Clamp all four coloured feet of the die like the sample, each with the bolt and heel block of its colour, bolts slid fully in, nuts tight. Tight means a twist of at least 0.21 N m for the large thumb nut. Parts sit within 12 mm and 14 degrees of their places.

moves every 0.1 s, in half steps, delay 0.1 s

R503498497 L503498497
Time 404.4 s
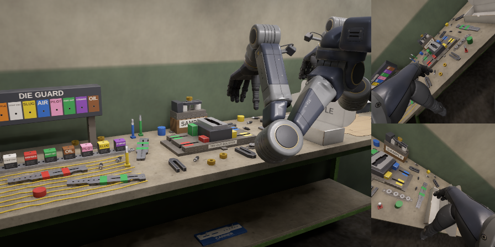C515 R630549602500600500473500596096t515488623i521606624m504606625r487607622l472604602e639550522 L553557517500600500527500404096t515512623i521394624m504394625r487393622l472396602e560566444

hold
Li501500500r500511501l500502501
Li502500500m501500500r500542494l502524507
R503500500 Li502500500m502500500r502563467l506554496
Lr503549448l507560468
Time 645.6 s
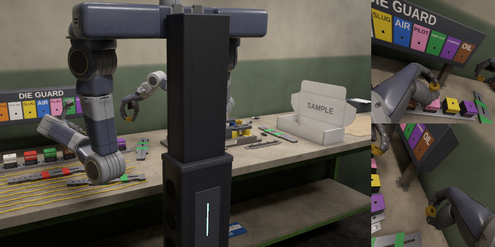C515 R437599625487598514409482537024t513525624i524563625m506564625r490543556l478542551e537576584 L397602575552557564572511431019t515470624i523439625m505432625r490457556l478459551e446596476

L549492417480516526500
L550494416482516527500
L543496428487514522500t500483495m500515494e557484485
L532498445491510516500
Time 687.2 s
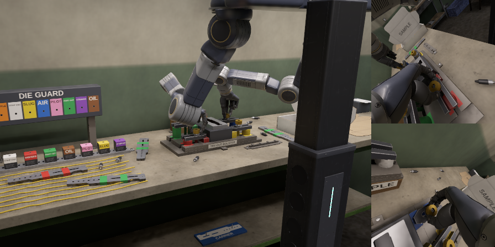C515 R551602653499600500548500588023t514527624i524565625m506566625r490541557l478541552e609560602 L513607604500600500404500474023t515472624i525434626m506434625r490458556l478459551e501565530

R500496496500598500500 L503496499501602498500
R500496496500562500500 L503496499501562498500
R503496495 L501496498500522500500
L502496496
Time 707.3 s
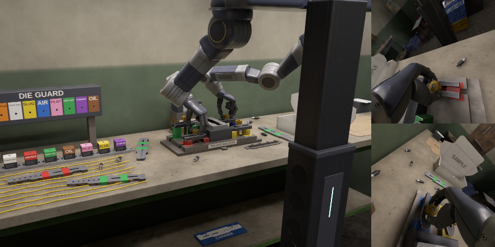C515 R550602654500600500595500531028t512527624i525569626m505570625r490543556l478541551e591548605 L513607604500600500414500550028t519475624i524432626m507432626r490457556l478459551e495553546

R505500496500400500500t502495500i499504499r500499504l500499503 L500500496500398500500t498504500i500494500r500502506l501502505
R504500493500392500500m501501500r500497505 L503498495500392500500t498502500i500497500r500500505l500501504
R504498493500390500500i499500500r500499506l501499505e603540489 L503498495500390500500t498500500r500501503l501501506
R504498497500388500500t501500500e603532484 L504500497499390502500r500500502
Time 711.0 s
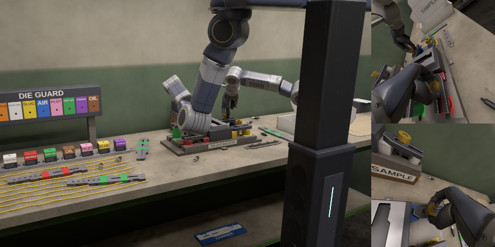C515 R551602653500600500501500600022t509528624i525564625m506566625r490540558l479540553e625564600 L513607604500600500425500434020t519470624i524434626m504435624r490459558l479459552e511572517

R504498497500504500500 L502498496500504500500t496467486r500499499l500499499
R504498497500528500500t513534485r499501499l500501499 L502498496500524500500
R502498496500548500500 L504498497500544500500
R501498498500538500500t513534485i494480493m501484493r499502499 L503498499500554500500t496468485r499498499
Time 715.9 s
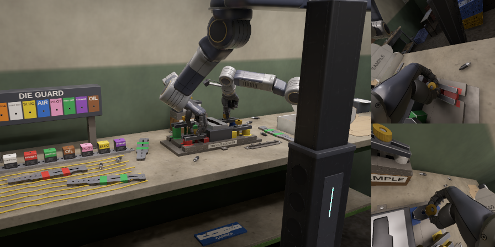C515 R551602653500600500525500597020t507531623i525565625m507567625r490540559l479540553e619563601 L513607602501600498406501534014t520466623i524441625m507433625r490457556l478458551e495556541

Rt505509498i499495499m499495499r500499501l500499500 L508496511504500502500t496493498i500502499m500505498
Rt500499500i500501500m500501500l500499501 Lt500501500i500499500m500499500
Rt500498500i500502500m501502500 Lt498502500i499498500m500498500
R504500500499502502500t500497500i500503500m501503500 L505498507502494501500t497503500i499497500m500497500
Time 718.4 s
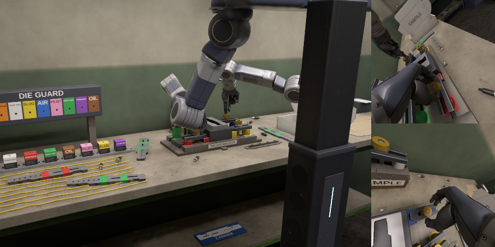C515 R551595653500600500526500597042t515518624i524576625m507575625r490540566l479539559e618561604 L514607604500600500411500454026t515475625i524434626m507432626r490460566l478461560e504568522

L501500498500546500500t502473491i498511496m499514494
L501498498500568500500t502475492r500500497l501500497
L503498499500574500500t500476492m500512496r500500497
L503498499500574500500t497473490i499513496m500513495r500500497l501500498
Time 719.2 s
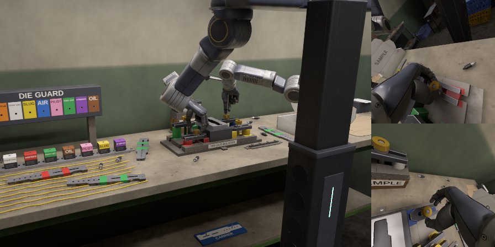C515 R551595653500600500526500597042t515518624i524576625m507575625r490540566l479539559e618561604 L514607604500600500405500531019t525470624i523435625m505438624r490460560l479460555e495556541

Lt487468486l500499498
hold
Lt486468485r500499499l500499498
R501498498500498500500t500499500i500501500m500501500 Lt491474490i499513496m501510496l500499499
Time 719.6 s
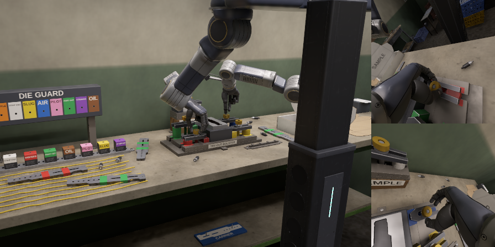C515 R551595653500600500526500597042t515518624i524576625m507575625r490540566l479539559e618561603 L514607604500600499406500534019t525470624i523435625m505438624r490460557l478459552e495555542

R498496504500484500500 Lt495491498i500505499m501504499l500500501
R496494512500470500500 Lt500501500i500499500m500499500r500501501
R494494515500456500500 L502498496500504500500t500502500i500498500m500498500
R492494516500448500500 Lt499503500i500497500m500497500
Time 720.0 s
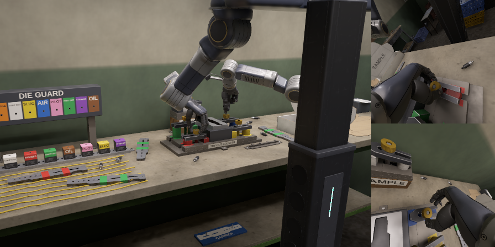C515 R551595654500600500514500599044t515518624i524576625m507576625r490540566l479539559e620561604 L514607604500600499406500534021t526472624i523434625m505437625r490459557l478459552e495555542

R491492518500444500500e533496511 Lt499503500i500496500m500496500
R490492519502444501500e534492513 L501494498t494511500i500491500m500489500r500500502l500500502
R492492520502444501500e531488514 L500472500t492510500i500493500m501490500r500499505
R492490519500444500500 L500450500500498500500t493506500i501496500r500500505l501502503
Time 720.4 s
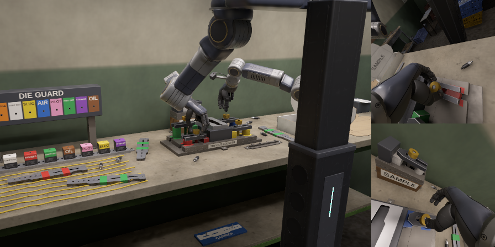C515 R548594659500600500474500597044t515518624i524577625m507576625r490540566l479539559e627560605 L514606604500600499406500535032t524477624i523428625m505430625r490460558l478459553e495555542

R492490519499444502500 L497442501500486500500t495501500m501498500r500501503l501502503
R491492518499444502500 L496448503500470500500r500501503l500500503
R490492519500444500500 L497466505500456500500l500500503e493508478
R491492518502442501500 L496484507500448500500
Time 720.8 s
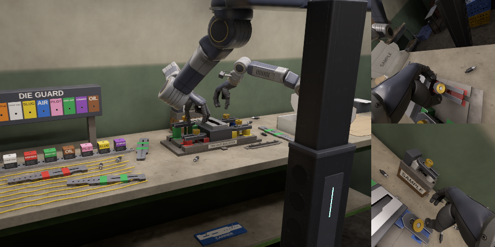C515 R546592663500600499436501577044t515518624i524577625m507576625r490540566l479539559e632557609 L513595605500600500403500525044t516483624i524424625m506424625r490461563l478461557e493555541

R493492512502442501500 L495492509500446500500r500499501
R496490507500444500500 L495492509500444500500t499500500r500499501
R500490500500444500500 L495490509502444501500
R504492493499444502500 L495492509502444501500
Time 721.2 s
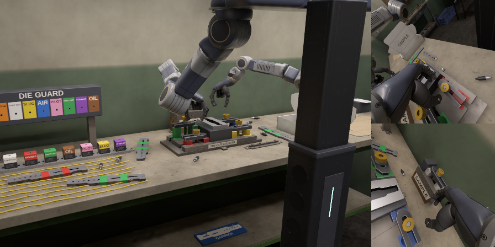C515 R544591667501600500410501544044t515518624i524577625m507576625r490540566l479539559e633551615 L512593607500600499401500484043t515483624i524424625m506424625r490460565l478461559e494559534

R507492486499442502500 L495492509500444500500
R510492481500442500500 L496492507500446500500
R514492473500444500500e491478518 L495490509500446500500
R517492468502444501500 L495492509500444500500
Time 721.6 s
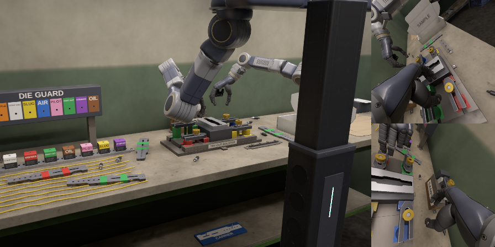C515 R545589664500600500400500503044t515518624i524577625m507576625r490540566l479539559e631546618 L511591609500600500416500446043t515483624i524424625m506424625r490460566l478461559e499565527

R520492461502444501500 L495492509500444500500
R523492456500442500500 L498492508502444501500
R525492452498442499500 L496490507502444501500
R526492450498444499500 L495490509500446500500
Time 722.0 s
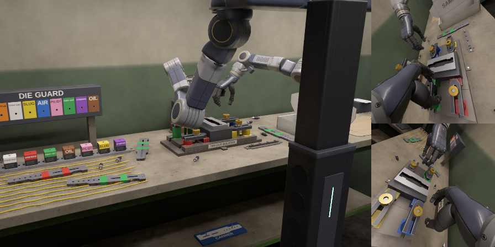C515 R550588657500600500408500461044t515518624i524577625m507576625r490540566l479539559e630544620 L510590612500600500446500416043t515483624i524424625m506424625r490460566l478461559e506569522

R526492450500444500500 L497492510500446500500
R525492452500444500500e495486509 L497492510499444502500
R525492452500444500500 L495492509499444502500
R526492450500444500500 L495492509500444500500
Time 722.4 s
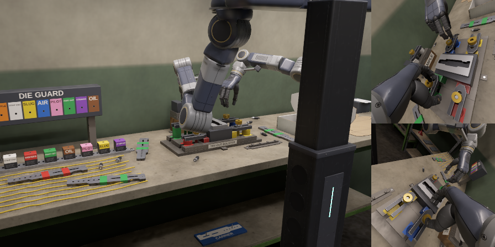C515 R555586646500600500432500426044t515518624i524577625m507576625r490540566l479539559e630542622 L508588614500600500485500401043t515483624i524424625m506424625r490460566l478461559e512572521

R524494450501444498500 L495492509500444500500e504500509
R524498450499444497500 L495490509500444500500e499496515
R524516454498448499500 L495490509500444500500e498494521
R521538459500454500500 L495492509500444500500
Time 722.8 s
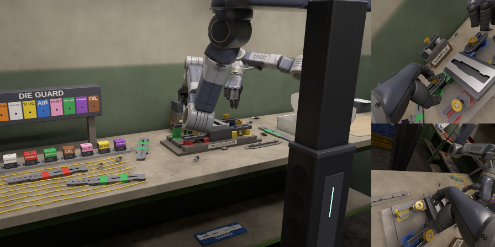C515 R560585636500600501469500405044t515518624i524577625m507576625r490540566l479539559e629541622 L507586616500600500527500404043t515483624i524424625m506424625r490460566l478461559e513572522

R514552473500472500500 L495492509500444500500
R506552489500490500500 L495492509500444500500
R502534496 L495492509500444500500
R501510498500500500500 L497492510500444500500
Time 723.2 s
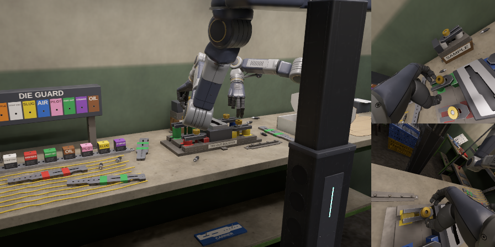C515 R563595631500600500491500400044t515518624i524577625m507576625r490540566l479539559e627544620 L506585619501600500564500423043t515483624i524424625m506424625r490460566l478461559e513570529

L495490509499444502500
L495490509499444502500
L495490509502444501500
L495492509502446501500
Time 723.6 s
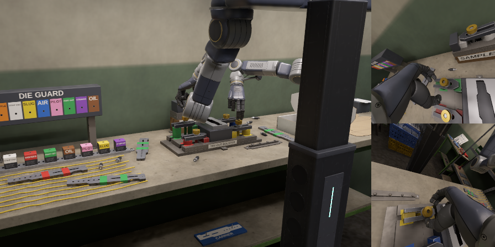C515 R564597631500600500491500400044t515518624i524577625m507576625r490540566l479539559e627545620 L505583621500600500590500456043t515483624i524424625m506424625r490460566l478461559e514566540

L496492507500446500500
L496492507500446500500
L496492507500452500500
L496492507500460500500e527478539
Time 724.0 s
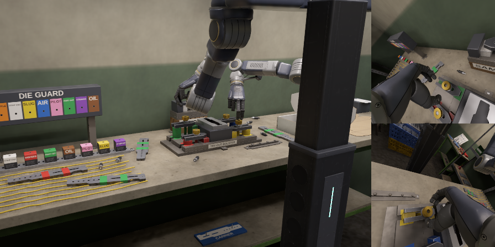C515 R564597631500600500491500400044t515518624i524577625m507576625r490540566l479539559e627545620 L504581623500600500600500496043t515483624i524424625m506424625r490460566l478461559e516561551

L495492506500464500500e558488535
L495492506500458500500e583484539
L497494505500452500500e583468544
L499514506500450500500e562460542
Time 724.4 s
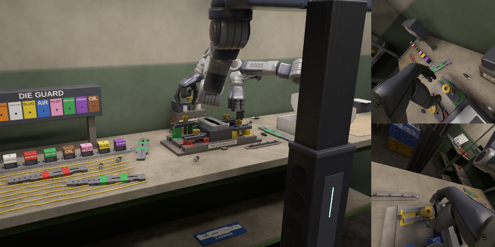C515 R563597631500600500491500400044t515518624i524577625m507576625r490540566l479539559e627545620 L502580625500600500596500527043t515483624i524424625m506424625r490460566l478461559e528557559

L497538505500452500500e531462536
R499500497 L496550503500468500500
L496552500502486501500
L497536496
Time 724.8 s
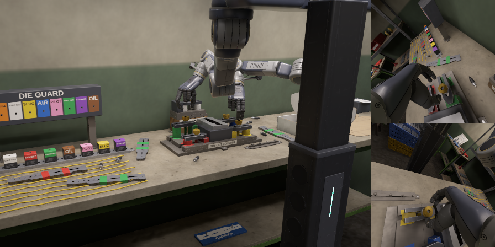C515 R564597631500600500491500400044t515518624i524577625m507576625r490540566l479539559e627545620 L502586627500600499583500556043t515483624i524424625m506424625r490460566l478461559e536550566

L498512495500500500500
L500500496
hold
hold
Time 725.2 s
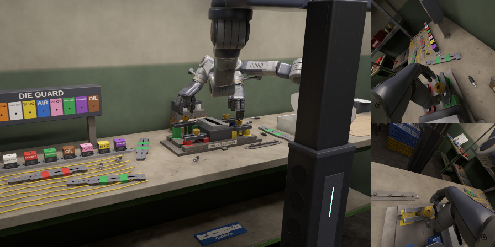C515 R564597631500600500491500400044t515518624i524577625m507576625r490540566l479539559e627545620 L502591627500600500582500558043t515483624i524424625m506424625r490460566l478461559e536551566

hold
L498498499
R497498496 L496496498
hold
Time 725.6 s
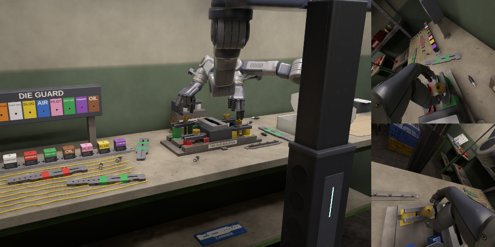C515 R564597631500600500491500400044t515518624i524577625m507576625r490540566l479539559e627545620 L502591627500600500582500557043t515483624i524424625m506424625r490460566l478461559e536551566

hold
hold
R499512497t500501500i500499500 L499514497t500499500
R499524497t501507499i499496499m500497499r500500499 L500528496t501493500i500503500m500503500
R502528496t500502500i500497500m500497500r499500500 L500532496t500497500
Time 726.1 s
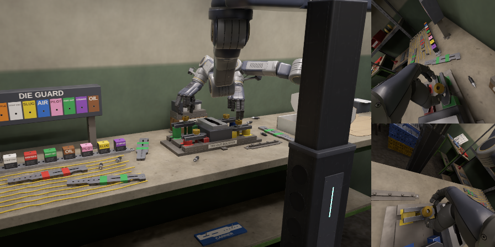C515 R563598631500600500491500400044t515518624i524576625m507576625r490540566l479539559e627545620 L502592627500600500582500557043t515482624i524424625m506424625r490460566l478461559e536551566

R502524496t501506500i500497500m500497500r500500499 L500528496t500493499i499504499m500503499
R499514497t500499501i500500501m500499501r500500501 L500516496t500501500i500501500m500501500
R499504497 Li500499500
Re497492505
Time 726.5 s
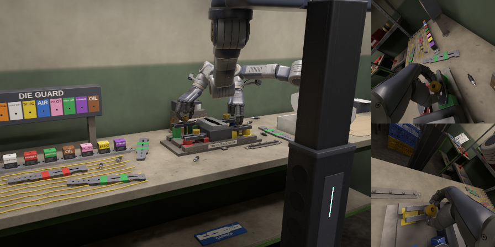C515 R563603631500600500491500400035t515523624i524573625m507573625r490540566l479539559e626546619 L502598627500600500582500558034t515477624i523428625m506427624r490460566l478461559e536552565

hold
hold
Rt500505500i500494500m500495500r500500499 L499498497t500497500i500503500m500503500
R499498497500498500500t500506500i500493500m500494500 Lt500496500i500504500m500504500
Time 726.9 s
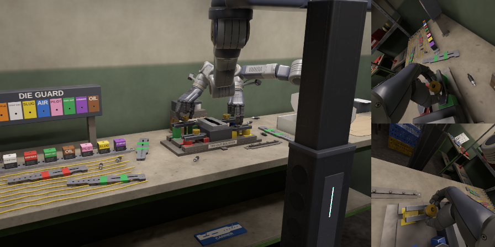C515 R563603631500600500491500400037t515521625i524574626m507573626r490540567l479539559e626546619 L502598627500600500582500558037t515479624i524427625m506427625r490460566l478461559e536551565

Rt500506500i500493500m500494500 L499496497500498500500t500496500m501504500
Rt500505500i500493500m500494500 Lt500497500i500504500m501504500
Rt500502499i500497499m500498499 Lt500497500i500504500m500504500
R501498498500508500500t501510497i499494498m499496498r500500499l500500499 L500500496500508500500t499497500i500504500m500505500
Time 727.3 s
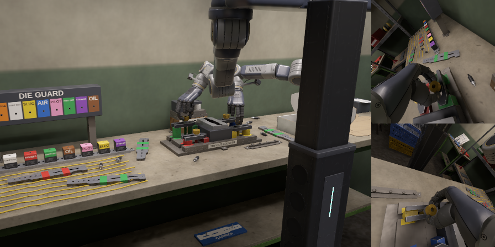C515 R563603631500600500492500400026t515526625i524567626m507567626r490540566l479539559e626545619 L502598627500600500581500558028t516475624i524431625m507431625r490460566l478461559e536551565

R501500498500546500500t502519495i499491497m499493497r500500497l500500497 L499500497500546500500t499501500i500501500m500499500
R502500496501586498500t502523493i498488496m499490496l501500497 L499500497500588500500t500493499i500502500m500502499
R502498496500604500500r500500497e577554443 L503500495503608499500t501484496i499506499m500506498r500500497l501500498
R502498496500608500500t503522493i498487496m500490496r500500497l501501498 L501498494503610499500t502479493i499509497m499510496
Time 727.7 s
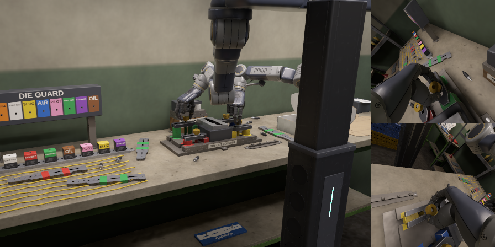C515 R563603631500600500460500408023t514528624i524566626m506566625r490540563l479539557e633551615 L501598627500600499596500528026t515474624i524433625m506433625r490460566l478461559e535559557

R500498496500608500500l501501498 L500498496500608500500t501482494m499510496r500500497l501499497
R498498495500606500500r500500497l500500498 L499500497500608500500t500481494i499510497m500512496r500500497
R498500495500604500500l500500498 L497498496500608500500m500512496l500500498
R499498497500604500500t504522493r500501497l500500498 L497498496502606501500r500500497l500500498
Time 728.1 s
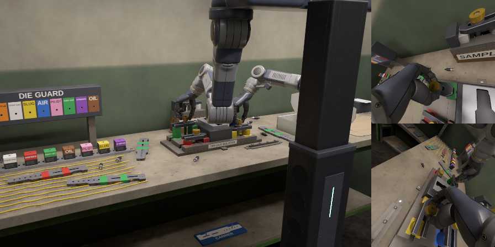C515 R564603631500600500406500465023t514528624i524566626m506566625r490540560l479540554e646564596 L502598627500600499586499449022t517471624i524435625m506433625r491460562l479460556e532571538

R499498497500602500500 L497498496503604499500t499481494l500500498
R497498496501602498500 L496498498501604498500r499500497l500499498e462498491
R497498496501602498500r499501498l500501499 L496498498501604498500
R498498495500600500500 L496498498501604498500r500499498l500499498
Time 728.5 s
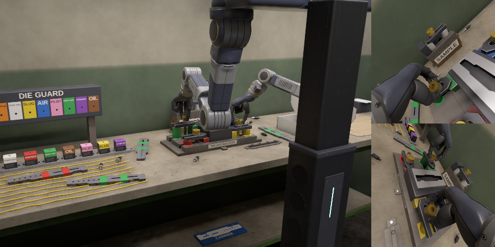C515 R563603631500600500409500541023t514528624i524566626m506566625r490541558l479540552e640575570 L502598626500600500525500403022t517471624i524435625m506434625r490460559l479460553e526573531

R500498496500598500500 L498498499501600498500
R500500496499592497500r500502499l500501499e491500513 L498498499501596498500
R500500496499590497500 L500498500498594499500t499481494r499499499l500499499
R499500497501592498500 L500498500498594499500
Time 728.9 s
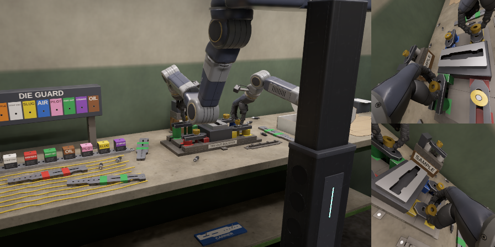C515 R563603630500600499452501588023t514528624i524566626m506566625r490542556l478541551e633576560 L501598626500600500461500408022t517471624i524435625m506434625r490459557l478459552e516568538

R500500500501594498500 L498498499500594500500
R500498500501596498500 L498498499501596498500t498481494r500498499
R498498499501594498500 L500498500501596498500
R497496496499566497500 L501496498500566500500
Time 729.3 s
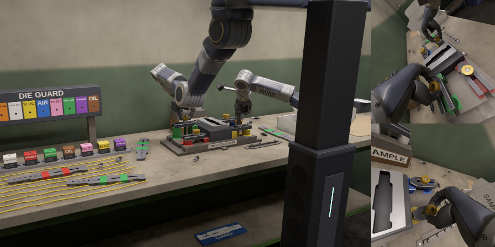C515 R563603630499600500527500596023t514528624i524566626m506565625r490543556l478542551e628573580 L501598627500600500407500464022t516471624i524435625m506434625r490458556l478458551e505555552

R499496497 L502496496500526500500
Lt498486496i499506499m500509497
R502496496500500500500 Lt498487497
hold
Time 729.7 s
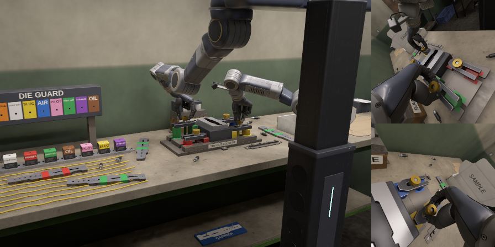C515 R563603630500600500554500584023t514528624i524566626m506566625r490543556l478542551e622571586 L501598627500600500400500493022t515472624i524435625m506434625r490457556l478458551e503547559

Li499505498
hold
Rt505522493m500491497
R503496499 L503498499
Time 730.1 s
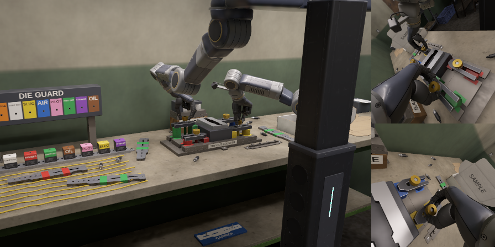C515 R563603630500600500554500584023t514528624i524566626m506566625r490543556l478542551e622571586 L501598627500600500400500492023t515472624i524436625m506434625r490457556l478458551e503547559

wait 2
Rt503519494i498489497m500493497 Lt499488496i499504499m500507497
Rt501508498i499495499m500497499 Lt500495499i500502500m500503499
Rt500499500i500501500m500501500 Lt500501500i500499500m500499500
R501496498500494500500t500498500i500502500m500502500 L504498497500494500500t500502500i500498500m500498500
